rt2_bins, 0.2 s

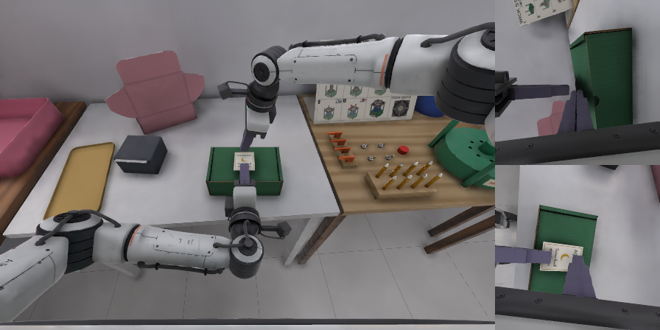R 569 7 121, 9 21 -97, 100 0 9, 0. L 503 8 101, 97 2 -24, -24 0 -97, 0. Base. Head 0 52. Camera 146 0 569, 62 0 -78, 0 -100 0

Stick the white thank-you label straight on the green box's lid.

0 128 135 112 128 128 128 255 128 128 125 128 128 128 255 128 128 128 128 128
